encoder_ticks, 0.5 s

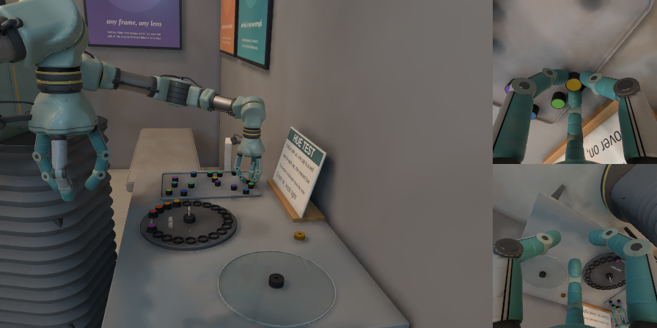R joints 96 67 -73 127 -125 135 85, 360 -321 254, 0 0 -100, -30 95 0, 39, tips 0 -28 147, 24 14 147, -24 14 147. L joints 71 40 -76 62 -135 102 67, 597 354 23, 0 0 -100, 21 98 0, 18, tips 0 16 147, 16 -9 147, -15 -8 147. Torso joints 257. Base. Camera 676 -838 491, -7 94 -33, 99 9 5
3139,2810,1214,3489,631,3578,3013,39,0,-28,147,24,14,147,-24,14,147,2860,2502,1183,2756,511,3211,2811,18,0,16,147,16,-9,147,-15,-8,147,257,0,0,2048

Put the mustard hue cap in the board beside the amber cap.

3139,2811,1214,3489,631,3578,3013,40,0,-28,147,24,14,147,-24,14,147,2895,2542,1162,2939,505,3274,2836,1,0,5,141,2,-1,139,-2,-1,139,257,0,0,2048
